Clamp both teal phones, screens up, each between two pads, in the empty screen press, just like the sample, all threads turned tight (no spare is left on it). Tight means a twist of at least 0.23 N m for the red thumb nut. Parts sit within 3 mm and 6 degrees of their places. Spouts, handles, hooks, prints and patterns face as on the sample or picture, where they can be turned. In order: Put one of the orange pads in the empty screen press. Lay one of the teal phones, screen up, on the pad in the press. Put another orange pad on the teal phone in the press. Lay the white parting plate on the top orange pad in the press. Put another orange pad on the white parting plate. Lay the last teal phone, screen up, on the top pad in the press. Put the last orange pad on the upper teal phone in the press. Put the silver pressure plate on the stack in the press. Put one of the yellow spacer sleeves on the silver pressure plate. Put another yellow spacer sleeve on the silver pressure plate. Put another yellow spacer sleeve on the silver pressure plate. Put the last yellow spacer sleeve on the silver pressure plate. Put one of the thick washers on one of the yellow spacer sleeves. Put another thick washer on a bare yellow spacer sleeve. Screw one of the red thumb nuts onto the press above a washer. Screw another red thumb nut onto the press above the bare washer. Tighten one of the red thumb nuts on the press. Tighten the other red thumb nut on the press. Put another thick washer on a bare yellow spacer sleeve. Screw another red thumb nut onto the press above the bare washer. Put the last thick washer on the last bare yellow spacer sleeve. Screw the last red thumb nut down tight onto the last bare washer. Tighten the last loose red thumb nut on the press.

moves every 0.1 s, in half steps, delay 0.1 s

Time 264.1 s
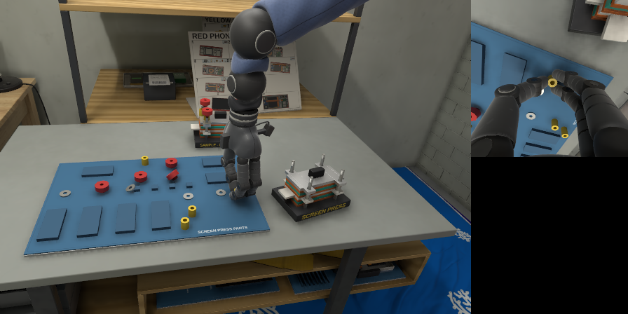C531 R510620415500600500549500413004t500488676i515514678m485513678e600481444

R499482497
R499462497e509478496
R499442497e514466492
R499416497e523450488
R502400497e531444485
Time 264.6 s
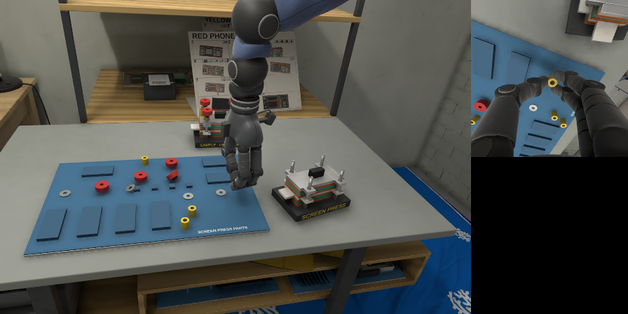C531 R510611415500600500549500413004t500488676i515514678m485513678e601476442

R511392501e539442483
R525396505e553446484
R554416514e577462490
R577440522e597476494
R597468527e609494497
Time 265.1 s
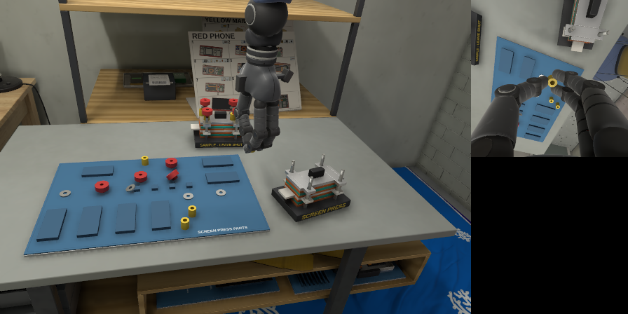C531 R518587417500600500549501413004t500488676i515514678m485513678e615461438

R603486530e611508498
R605500529e611518498
R603504530e610524495
R599508528e605528492
R590508523e597528490
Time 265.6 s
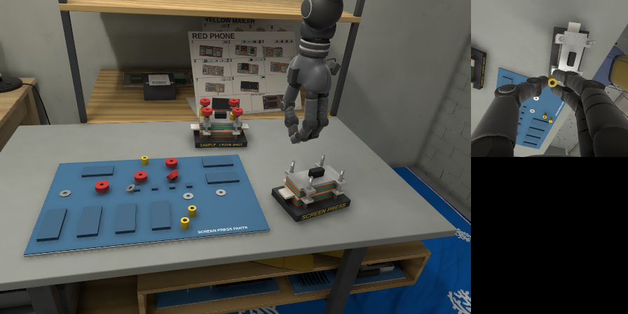C531 R545585425499600500549500413004t500488676i515514678m485513678e644463437

R576508520e581526490
R558508514e559522492
R536504509
R520500504
R509498500
